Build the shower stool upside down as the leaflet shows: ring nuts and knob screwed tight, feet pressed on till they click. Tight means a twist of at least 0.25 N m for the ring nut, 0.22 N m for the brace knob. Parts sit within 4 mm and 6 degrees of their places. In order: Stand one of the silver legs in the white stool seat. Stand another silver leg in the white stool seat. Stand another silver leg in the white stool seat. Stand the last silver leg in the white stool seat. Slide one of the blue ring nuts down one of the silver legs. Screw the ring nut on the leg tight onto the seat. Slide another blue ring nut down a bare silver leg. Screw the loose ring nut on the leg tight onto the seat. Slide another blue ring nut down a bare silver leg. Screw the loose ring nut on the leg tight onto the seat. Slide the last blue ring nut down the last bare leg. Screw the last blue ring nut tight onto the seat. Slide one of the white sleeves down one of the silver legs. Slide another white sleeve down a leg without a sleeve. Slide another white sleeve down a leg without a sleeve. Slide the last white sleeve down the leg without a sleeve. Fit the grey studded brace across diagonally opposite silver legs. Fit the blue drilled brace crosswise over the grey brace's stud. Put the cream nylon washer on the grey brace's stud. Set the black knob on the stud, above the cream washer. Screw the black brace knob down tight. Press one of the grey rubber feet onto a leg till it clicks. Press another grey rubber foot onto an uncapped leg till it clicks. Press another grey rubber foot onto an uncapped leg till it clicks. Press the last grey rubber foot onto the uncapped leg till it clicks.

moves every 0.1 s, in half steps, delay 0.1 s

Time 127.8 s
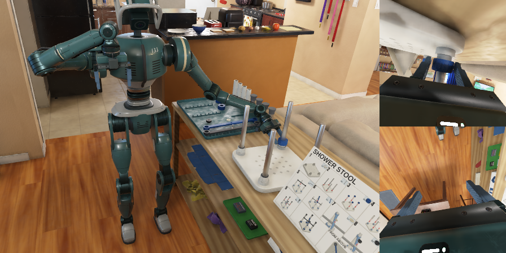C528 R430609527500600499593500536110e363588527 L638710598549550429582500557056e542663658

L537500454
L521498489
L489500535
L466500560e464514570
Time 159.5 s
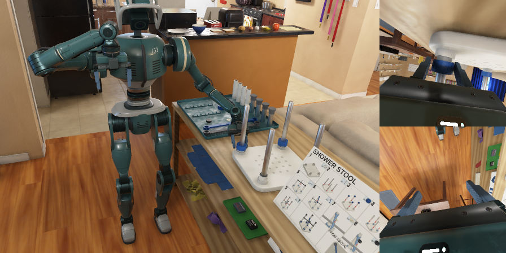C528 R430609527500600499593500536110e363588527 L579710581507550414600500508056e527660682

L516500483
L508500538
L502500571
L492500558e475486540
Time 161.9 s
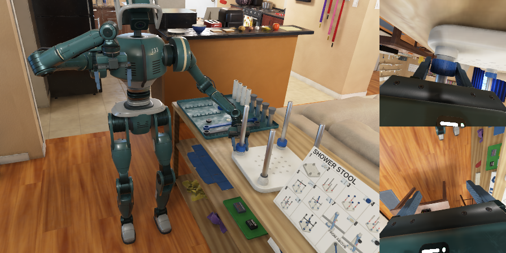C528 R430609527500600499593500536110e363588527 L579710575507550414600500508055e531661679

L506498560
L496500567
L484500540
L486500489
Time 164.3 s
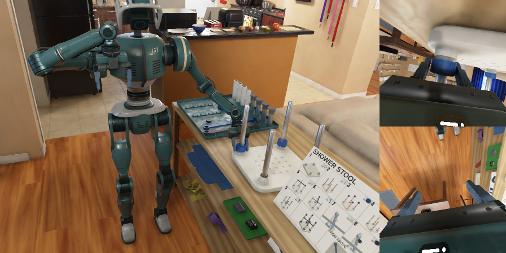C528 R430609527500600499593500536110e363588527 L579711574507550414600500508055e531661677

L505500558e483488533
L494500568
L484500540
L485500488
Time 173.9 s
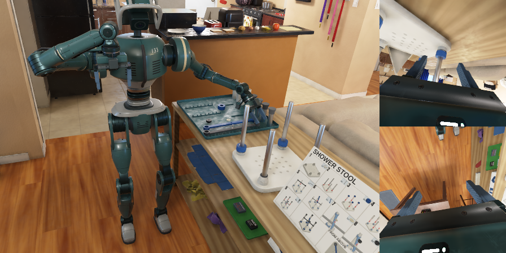C528 R430609527500600499593500536110e363588527 L615689627557568453562502578074e524647699

L526488577503460501500
L519490580501460502500
L514490585500460500500
L509494588500458500500
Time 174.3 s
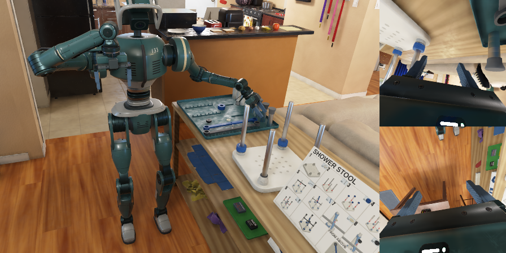C528 R430609527500600499593500536110e363588527 L618687642566568469540502591074e519650698

L503496589500460500500
L497498591500460500500
L494500593503460501500
L494500593501458502500
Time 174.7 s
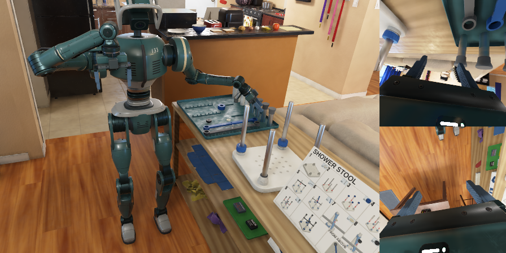C528 R430609527500600499593500536110e363588527 L618686661572569489513503599074e511654698

L492500594501458502500
L489500593500460500500
L486502590502460499500
L483504585501460502500
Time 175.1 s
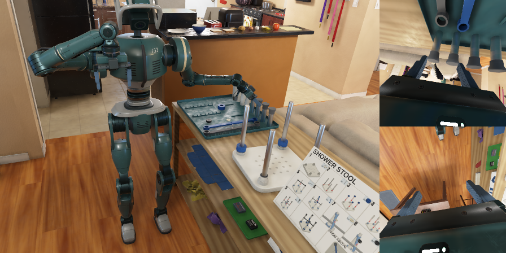C528 R430609527500600499593500536110e363588527 L616686683571569513480502598074e505658695

L478508583501460502500
L471510580500460500500e483512489
L465514576502458499500e480512488
L460516572503458501500
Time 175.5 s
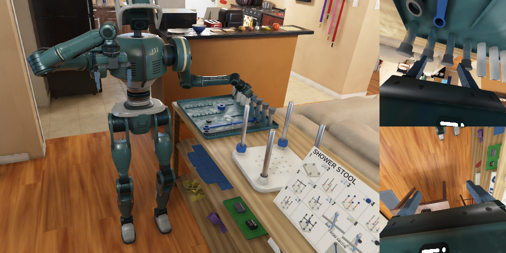C528 R430609527500600499593500536110e363588527 L611688697565570530456502590074e502660693

L456520567501460502500
L450522564500460500500
L443526560500460500500
L439528556501460502500
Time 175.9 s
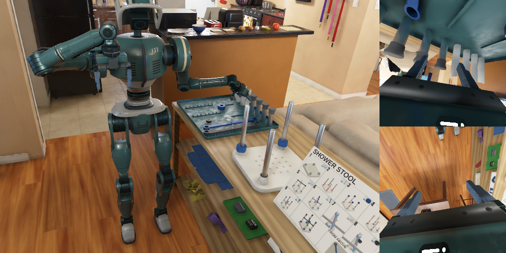C528 R430609527500600499593500536110e363588527 L601692711553570548432502573074e498663690

L433530554501460502500
L432532551501460502500
L429532550501460502500e476512483
L428534548500458500500e478510484
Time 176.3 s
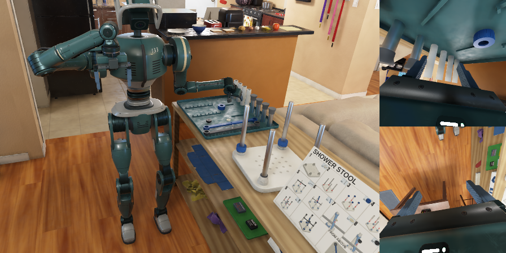C528 R430609527500600499593500536110e363588527 L585700724534571562412501547074e492668684

L428532548500460500500
L428534548501460502500
L429534545501460502500
L444526535501468502500
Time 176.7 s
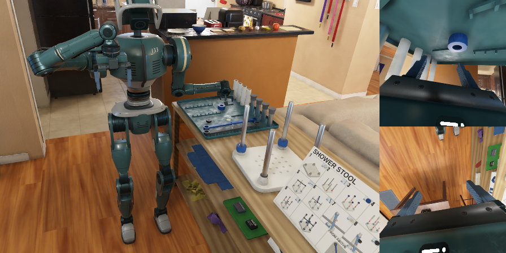C528 R430609527500600499593500536110e363588527 L572706732517571569403500524074e489669682

L471512517
L494502505500496500500
hold
L502500499
hold
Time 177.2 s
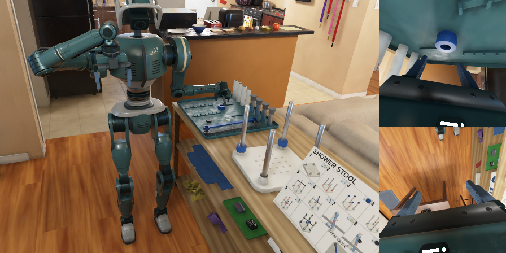C528 R430609527500600499593500536110e363588527 L566709736509571570401500513074e488670680

hold
L502500499
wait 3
Le503508489
Le510520466
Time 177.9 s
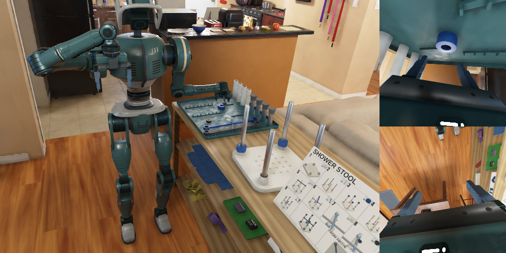C528 R430609527500600499593500536110e363588527 L566709736509571570401500513074e488670680

L502500499e516528444
Le524530436
L500500500e526528437
Le530524435
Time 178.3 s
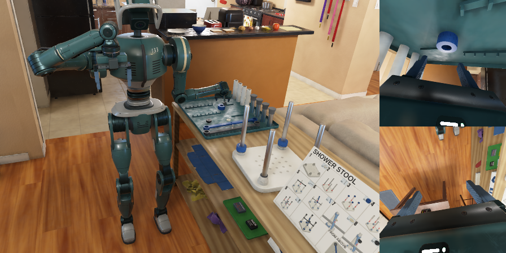C528 R430609527500600499593500536110e363588527 L567709735509571570401500513074e492675670

Le532518439
hold
hold
hold
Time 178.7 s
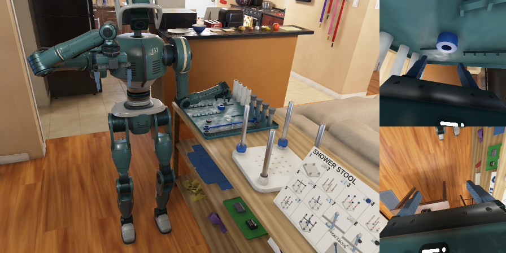C528 R430609527500600499593500536110e363588527 L566709735509571570401500513074e497679659

hold
hold
L498540501
L497578499
L496578497
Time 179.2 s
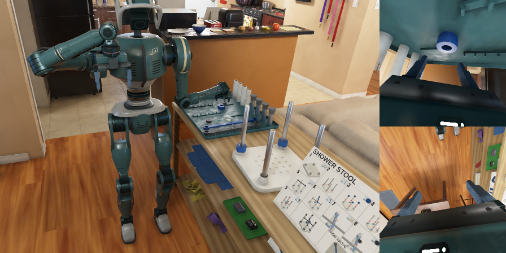C528 R430609527500600499593500536110e363588527 L566711736509571570401500513074e497679659

L501546497501500497500
L502520499
hold
hold
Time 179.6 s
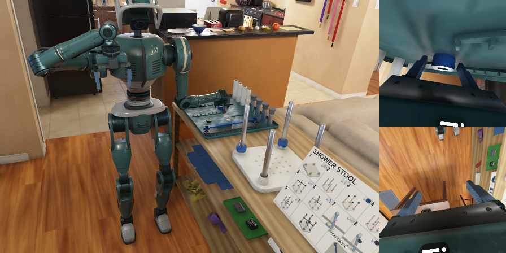C528 R430609527500600499593500536110e363588527 L566723735509570570401501513074e497679658

L500500500500500500460
L498500501500500500460
L498500501500500500460
L500500500500500500460
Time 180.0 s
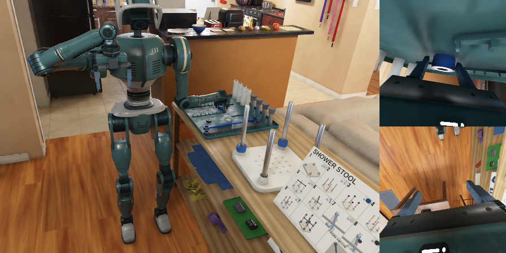C528 R430609527500600499593500536110e363588527 L566723735509570570401501513059e497679658

L500500500500500500460
L500500500500500500490
L500492500500500500490
L503454496500502500490
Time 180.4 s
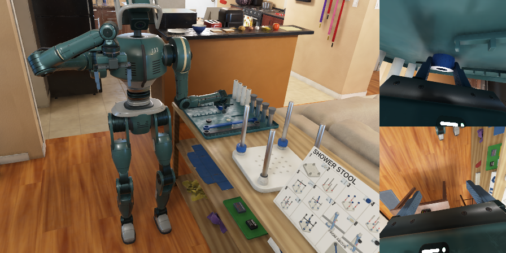C528 R430609527500600499593500536110e363588527 L566723735510570570401501513049e497679658

L509414491500504500500
L526398476500510500500
L543404462501516502500
L556414451501522502500
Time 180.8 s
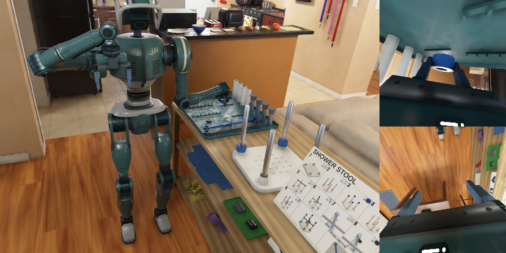C528 R430609527500600499593500536110e363588527 L570706732513570570402501518049e497679658

L559416448500524500500
L559416445500524500500
L561416444500524500500
L559418445500524500500
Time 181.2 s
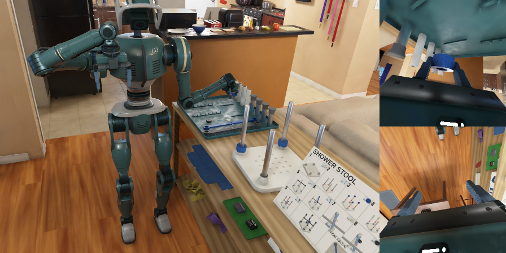C528 R430609527500600499593500536110e363588527 L582688721524570567406500534049e503678659

L561418444500524500500
L561418444500524500500e557482518
L559418445500524500500
L559418445500524500500
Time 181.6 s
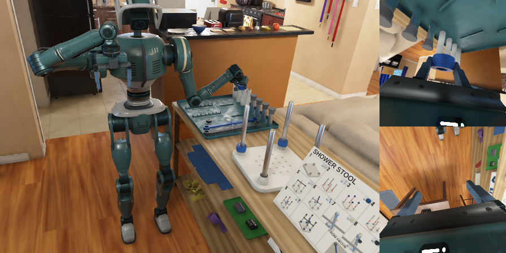C528 R430609527500600499593500536110e363588527 L595671709536570562413500550049e513676661

L559418443500524500500
L558422439500524500500
L557426431500526500500e566464507
L552436422500526500500
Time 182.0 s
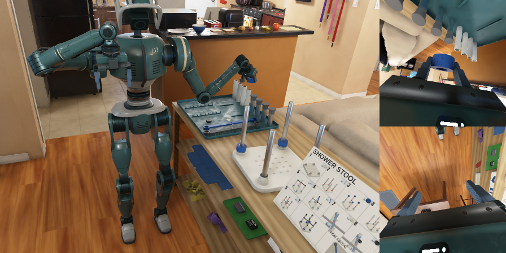C528 R430609527500600499593500536110e363588527 L607654697546570555423500564049e527670663

L549444412500528500500
L544456401498528501500
L538468395500526500500
L532482391500526500500e528484481
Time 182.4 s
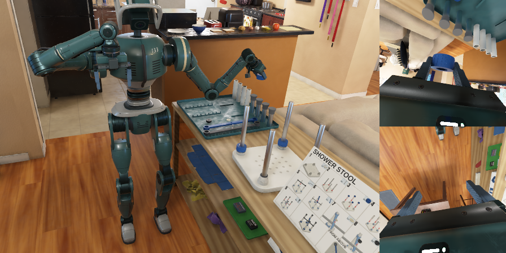C528 R430609527500600499593500536110e363588527 L617644678555571545437500578049e539664661

L528492387500526500500
L524498384498526501500
L521500384498524501500
L521500384500524500500
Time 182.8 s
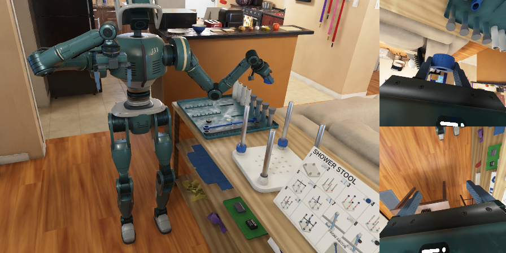C528 R430609527500600499593500536110e363588527 L622642654562571534452499588049e544661656

L520500384500524500500e520488469
L521502384499526498500e520486469
L521502384497526499500
L520502384498526501500
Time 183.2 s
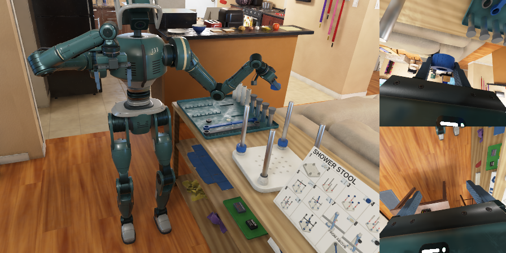C528 R430609527500600499593500536110e363588527 L627642630567570523468499595049e549659649

L516500382500526500500
L511502385500524500500
L505502383498524501500
L495502381498526501500
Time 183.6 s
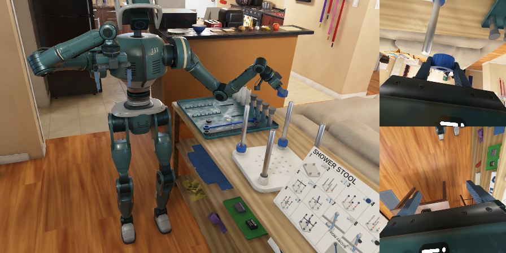C528 R430609527500600499593500536110e363588527 L630642603570571510487499599049e553654637

L485502382499528498500
L476502382499528498500
L469500386498526501500e497492454
L460500390498524501500
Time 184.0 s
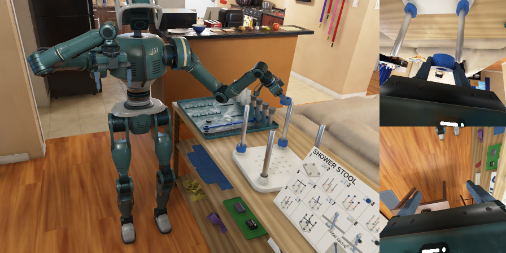C528 R430609527500600499593500536110e363588527 L626642582571570498504499600049e553653629

L452502392500524500500
L447502392500526500500
L449500396500526500500
L448500394498524501500
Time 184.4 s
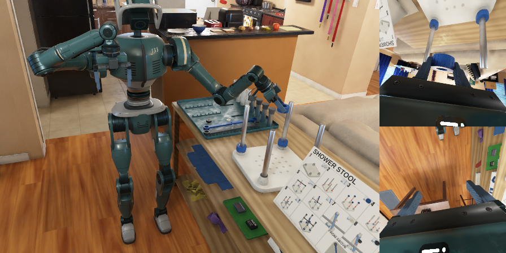C528 R430609527500600499593500536110e363588527 L617642559569571485521499598049e551652619

L449500396498524501500
L448502394500524500500
L448502394500524500500
L448500394500524500500
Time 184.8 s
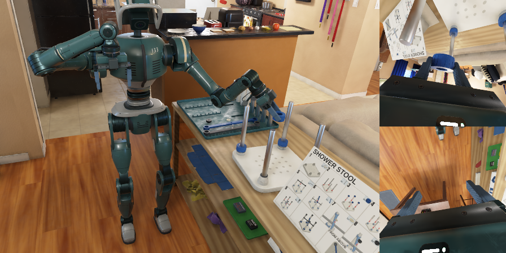C528 R430609527500600499593500536110e363588527 L606642537566571474537499593049e547650607

L450500402500524500500
L467500436500516500500
hold
hold
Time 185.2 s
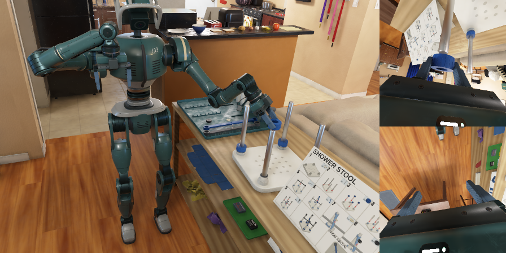C528 R430609527500600499593500536110e363588527 L598642520562571466549499587049e543647598

hold
L500500500
hold
L497506499498500501500
L495514498496500500500
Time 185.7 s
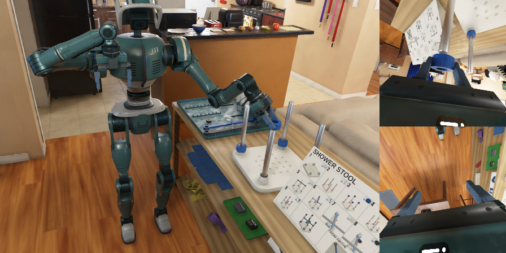C528 R430609527500600499593500536110e363588527 L598642521562571465549500587049e543647598

L494526496
L496534497
L498540501
L500540500
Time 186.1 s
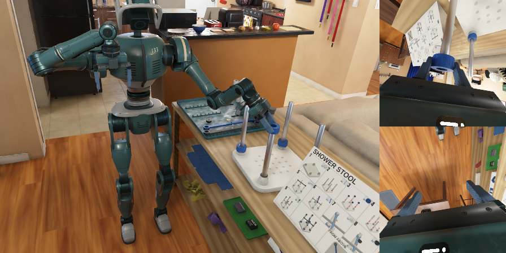C528 R430609527500600499593500536110e363588527 L597648520562570464549501587049e541650599

L500530500
L500514500
hold
hold
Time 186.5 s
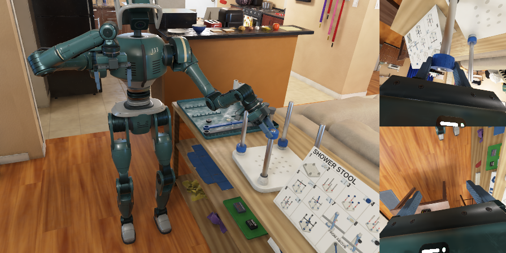C528 R430609527500600499593500536110e363588527 L597653520562570464549501587049e540652601

hold
hold
hold
L498500501
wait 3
L500540500
L500578500
L500600500
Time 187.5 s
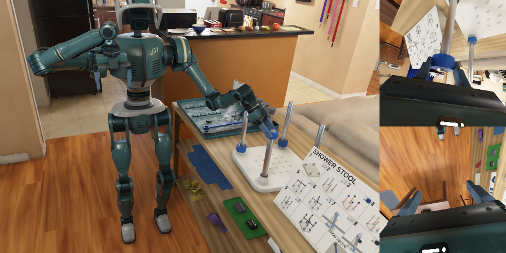C528 R430609527500600499593500536110e363588527 L597655520562570464549501587049e540653602

L500598500e490528528
L500598500
L501598502
L498598501
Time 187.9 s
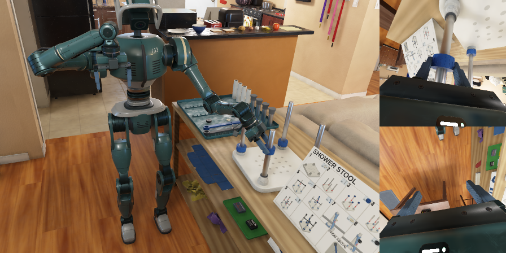C528 R430609527500600499593500536110e363588527 L597676520562570465549501587049e537659607

L498596501
L498596501
L500590500
L500558500
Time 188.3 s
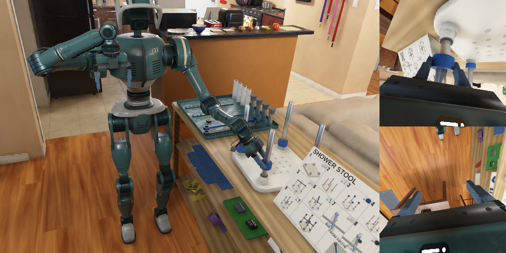C528 R430609527500600499593500536110e363588527 L597696520562570464549501587049e533663609

L498520501
hold
hold
hold
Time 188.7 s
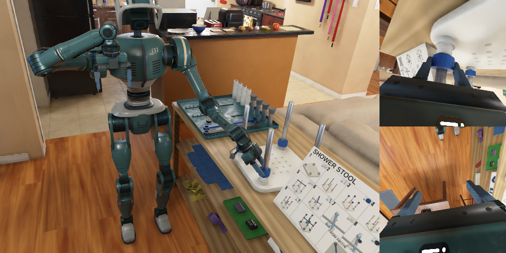C528 R430609527500600499593500536110e363588527 L596704520562570464549501587049e532664609

L499504498
L497512499
L496520500
L496524502500500500514
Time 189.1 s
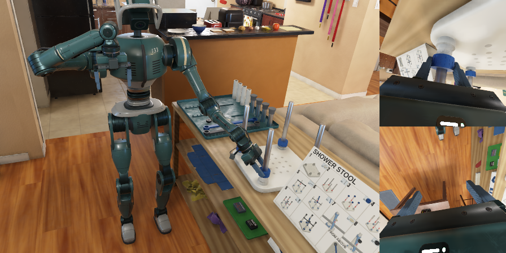C528 R430609527500600499593500536110e363588527 L596705520562570464549501587049e532664609

L496522502501500502506
hold
hold
L500498500499500498500
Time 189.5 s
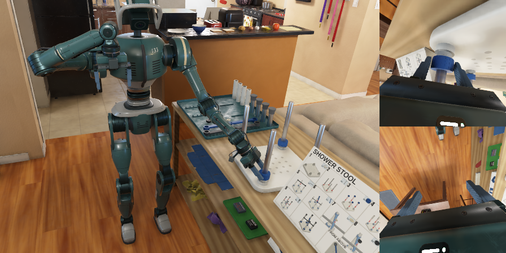C528 R430609527500600499593500536110e363588527 L596708520562570464549501587055e531664609

L497500504494500488500
L494506510487500475500
L490508512485502470500
L491504509483502471500
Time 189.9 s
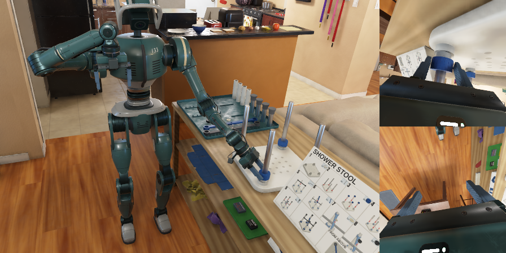C528 R430609527500600499593500536110e363588527 L595709522569561461549500587055e528668614

L490502498488500481500
L494504488496500493500
L527500468
L559500461
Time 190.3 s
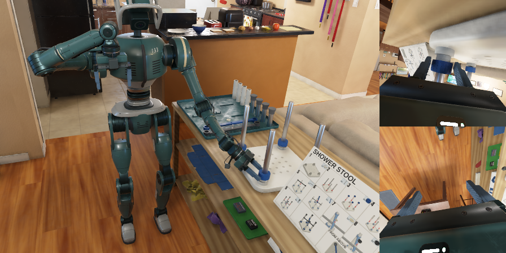C528 R430609527500600499593500536110e363588527 L594709521575550457550500587056e527668612

L553498475
L521498502
L474500529
L443500538
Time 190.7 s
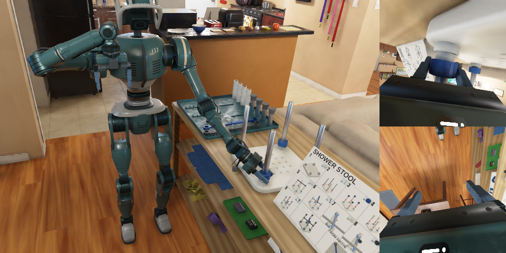C528 R430609527500600499593500536110e363588527 L602709517575550457550500587056e530664607

L447502525
L479502498
L527500468
L559500461
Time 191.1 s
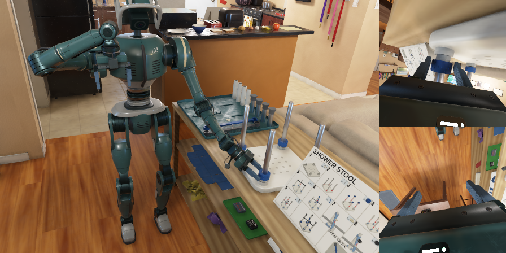C528 R429609527500600499593500536110e363588527 L594709521575550457550500587055e526670614

L551498476
L520500503
L475502531e496524545
L441500539
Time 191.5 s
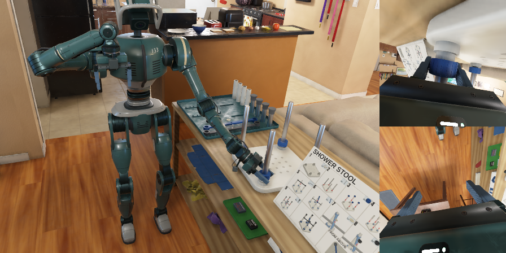C528 R430609527500600499593500536110e363588527 L601710517575550457550500587056e529666610

L447502525
L476502497
L527500470
L559500461
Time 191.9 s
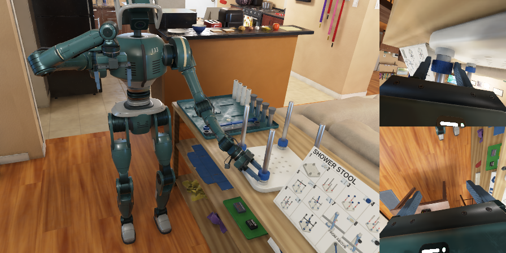C528 R430609527500600499593500536110e363588527 L594710521575550457550500587056e526669614

L552498474
L521500502
L475502531
L442500541
